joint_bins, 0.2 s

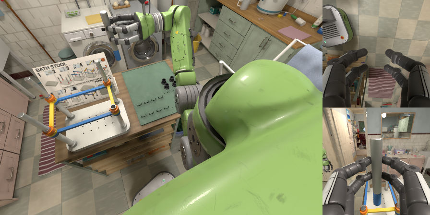R joints 34 4 90 28 142 -127 77, 549 -213 560, 35 94 -1, 94 -35 1, 15, tips 18 -14 145, 18 17 146, -18 16 146, -18 -15 145. L joints 78 -25 88 46 53 -138 -130, 164 584 162, 0 0 -100, 26 97 0, 34, tips 18 25 146, 18 -25 146, -18 -25 147, -18 25 147. Torso joints 804. Base. Head -40 57. Camera 87 -45 798, 41 -35 -84, -65 -76 0

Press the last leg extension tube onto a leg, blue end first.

117 104 128 138 127 126 116 1 128 128 128 128 128 128 128 128 128 128 128 128 128 128 128 128 128 128 128 70 128 128 128 128 128 128 128 128 128 128 128 128 128 128 128 128 128 128
